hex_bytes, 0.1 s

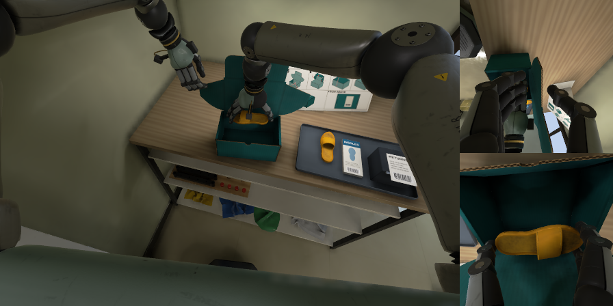R 78 520 534, 3 99 17, -99 0 12, 126, tips 0 -77 144, 23 71 147, 0 84 140, -23 71 147. L -103 401 596, 39 91 14, 15 -21 97, 36, tips 0 28 145, 23 -26 147, 0 -26 147, -23 -26 147. Base. Head 6 54. Camera 1483, 0 82 58, 100 0 0

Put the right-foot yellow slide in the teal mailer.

8028008E880281C7FD0008007FF80D8007EA813800800800800800800800800800800800800B66800800800800800800800800800800800800800800800800800
